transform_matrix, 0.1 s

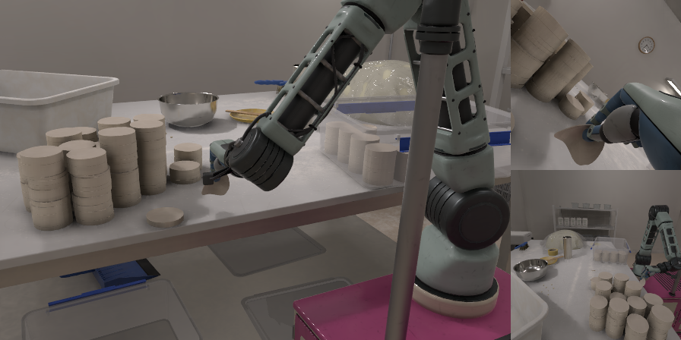R 487 383 83, 58 -2 -82, 82 0 58, 0, tips 13 35 106, 15 45 106, 5 37 57, -8 34 51, -18 34 46. Camera -352 680 421, 85 -39 -35, -41 -91 1
matrix: 0.012 0.817 0.577 0.487 1.000 -0.001 -0.019 0.383 -0.015 0.577 -0.816 0.083; gripper: 0.000; thumb: 0.013 0.035 0.106; index: 0.015 0.045 0.106; middle: 0.005 0.037 0.057; ring: -0.008 0.034 0.051; little: -0.018 0.034 0.046

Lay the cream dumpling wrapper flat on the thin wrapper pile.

thumb: 0.013 0.044 0.103; index: 0.016 0.036 0.103; middle: 0.005 0.037 0.058; ring: -0.008 0.035 0.051
